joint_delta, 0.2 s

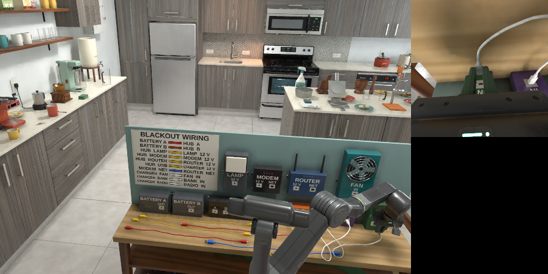R joints 52 58 30 18 78 -55, 527 -597 55, 39 0 -92, 0 100 0, 12. Torso joints 313. Base. Camera -685 60 983, 91 11 -40, 13 -99 2

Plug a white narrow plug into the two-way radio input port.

R497505489495509506488 B500500500
